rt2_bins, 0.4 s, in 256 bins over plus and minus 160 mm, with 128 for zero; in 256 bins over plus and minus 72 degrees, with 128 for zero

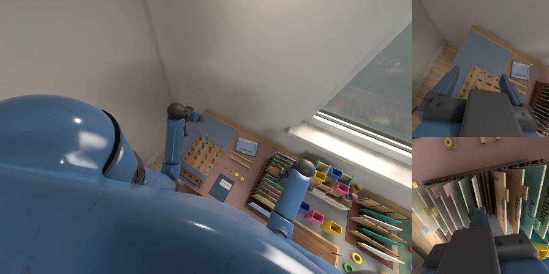R 437 -263 910, 1 0 -100, 99 -15 1, 2. L 510 300 1083, 57 0 -82, 13 -99 9, 94. Base. Camera 92 29 1695, 47 22 -86, 43 -90 0

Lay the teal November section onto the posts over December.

0 128 130 154 129 127 128 255 128 128 128 128 128 128 0 128 128 128
